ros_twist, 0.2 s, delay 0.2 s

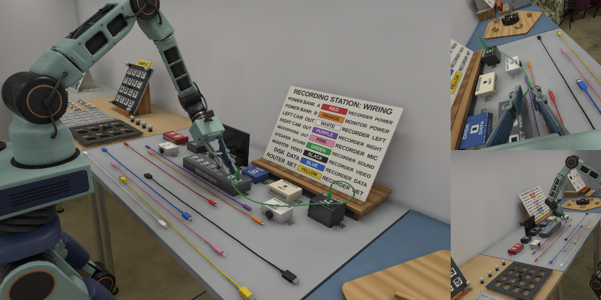R 506 -132 102, 0 -76 -66, -100 -1 1, 21. Base. Camera -103 -822 533, 61 70 -37, 76 -64 3

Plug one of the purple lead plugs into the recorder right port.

twist: {linear: {x: -0.053, y: -0.073, z: 0.025}, angular: {x: 0.00, y: 0.00, z: 0.00}}
gripper: {position: 0.018}
cmd_vel: {linear: {x: 0.000, y: 0.000}, angular: {z: 0.00}}
